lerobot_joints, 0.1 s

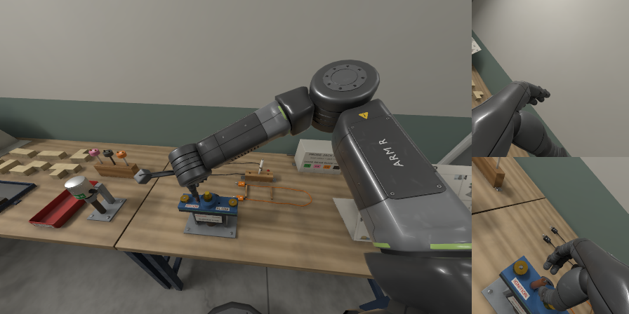R joints 115 12 -114 110 68 -70 105, 442 21 1019, 0 0 -100, 100 0 0, 27, tips 15 26 124, 23 68 125, 6 68 125, -10 41 65, -21 39 59. L joints 25 120 34 141 -113 50 -20, 332 185 1447, 71 -70 -8, -70 -68 -19, 96, tips 15 12 123, 21 -106 124, 4 -106 125, -13 -107 122, -28 -104 102. Torso joints 325. Base. Head -15 38. Camera 83 -20 1429, 75 -21 -63, -26 -97 1
{"right_j1.pos": 115.5, "right_j2.pos": 12.2, "right_j3.pos": -113.8, "right_j4.pos": 110.3, "right_j5.pos": 67.8, "right_j6.pos": -70.4, "right_j7.pos": 104.7, "right_grip.pos": 28, "right_thumb_x.pos": 14.7, "right_thumb_y.pos": 26.1, "right_thumb_z.pos": 124.2, "right_index_x.pos": 23.4, "right_index_y.pos": 68.0, "right_index_z.pos": 125.4, "right_middle_x.pos": 6.5, "right_middle_y.pos": 68.0, "right_middle_z.pos": 125.4, "right_ring_x.pos": -9.6, "right_ring_y.pos": 40.7, "right_ring_z.pos": 65.2, "right_little_x.pos": -21.3, "right_little_y.pos": 39.0, "right_little_z.pos": 59.4, "left_j1.pos": 24.8, "left_j2.pos": 119.9, "left_j3.pos": 33.7, "left_j4.pos": 140.9, "left_j5.pos": -113.4, "left_j6.pos": 50.0, "left_j7.pos": -19.6, "left_grip.pos": 100, "left_thumb_x.pos": 15.1, "left_thumb_y.pos": 12.0, "left_thumb_z.pos": 123.1, "left_index_x.pos": 21.1, "left_index_y.pos": -105.6, "left_index_z.pos": 124.2, "left_middle_x.pos": 4.0, "left_middle_y.pos": -106.2, "left_middle_z.pos": 125.3, "left_ring_x.pos": -12.5, "left_ring_y.pos": -106.9, "left_ring_z.pos": 121.5, "left_little_x.pos": -28.1, "left_little_y.pos": -104.4, "left_little_z.pos": 102.2, "t1.pos": 325.5, "forward.pos": 0.0, "left.pos": 0.0, "turn_left.pos": 0.0, "pan.pos": -15.0, "tilt.pos": 37.9}

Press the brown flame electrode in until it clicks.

{"right_j1.pos": 115.3, "right_j2.pos": 12.2, "right_j3.pos": -113.9, "right_j4.pos": 110.3, "right_j5.pos": 67.6, "right_j6.pos": -70.4, "right_j7.pos": 104.8, "right_grip.pos": 28, "right_thumb_x.pos": 14.7, "right_thumb_y.pos": 26.2, "right_thumb_z.pos": 124.2, "right_index_x.pos": 23.4, "right_index_y.pos": 67.9, "right_index_z.pos": 125.4, "right_middle_x.pos": 6.0, "right_middle_y.pos": 68.0, "right_middle_z.pos": 124.9, "right_ring_x.pos": -9.7, "right_ring_y.pos": 40.3, "right_ring_z.pos": 65.4, "right_little_x.pos": -21.1, "right_little_y.pos": 39.4, "right_little_z.pos": 59.6, "left_j1.pos": 24.8, "left_j2.pos": 119.9, "left_j3.pos": 33.7, "left_j4.pos": 140.9, "left_j5.pos": -113.4, "left_j6.pos": 50.1, "left_j7.pos": -19.5, "left_grip.pos": 100, "left_thumb_x.pos": 15.0, "left_thumb_y.pos": 11.9, "left_thumb_z.pos": 123.1, "left_index_x.pos": 21.1, "left_index_y.pos": -105.6, "left_index_z.pos": 124.2, "left_middle_x.pos": 4.0, "left_middle_y.pos": -106.2, "left_middle_z.pos": 125.3, "left_ring_x.pos": -12.6, "left_ring_y.pos": -106.9, "left_ring_z.pos": 121.5, "left_little_x.pos": -28.2, "left_little_y.pos": -104.4, "left_little_z.pos": 102.2, "t1.pos": 325.5, "forward.pos": 0.0, "left.pos": 0.0, "turn_left.pos": 0.0, "pan.pos": -15.0, "tilt.pos": 37.9}
